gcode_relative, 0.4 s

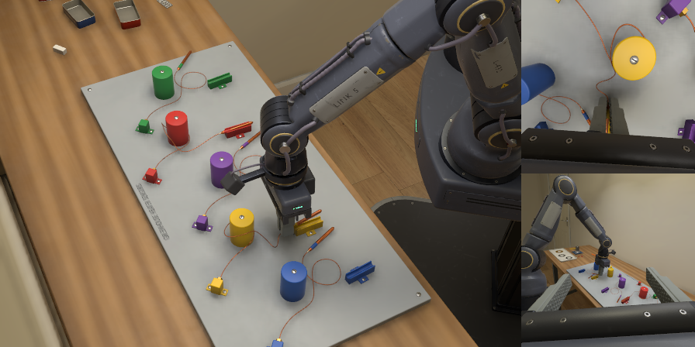R 368 -130 324, 8 99 -7, 98 -6 19, 110. L 382 386 28, -5 3 -100, 50 -87 -5, 5. Camera 292 1122 993, 12 -65 -75, -98 -19 1

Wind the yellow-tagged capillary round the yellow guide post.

T2 G91 G1 X-5.6 Y1.4 Z-0.7 A5.3 B-13.5 C2.8 S0.0
